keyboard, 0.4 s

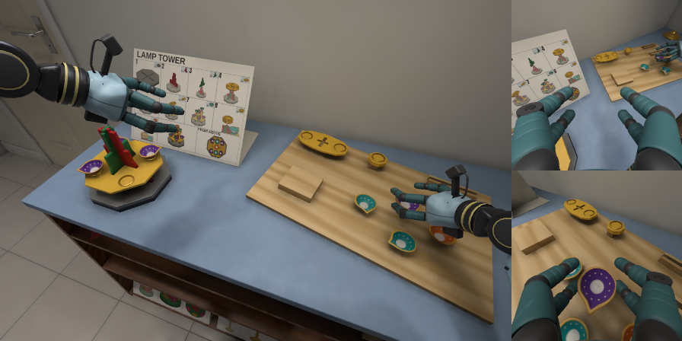R 363 457 369, -21 57 79, 97 0 26, 47, tips 19 -31 131, 19 32 131, -19 32 131, -19 -32 131. L -179 256 422, 65 57 50, 60 1 -80, 64, tips 19 40 131, 19 -40 131, -19 -40 131, -19 40 131. Base. Head 3 45. Camera 1352, 0 71 71, 100 0 0

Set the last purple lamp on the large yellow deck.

L> x1 B -1 0 2.7
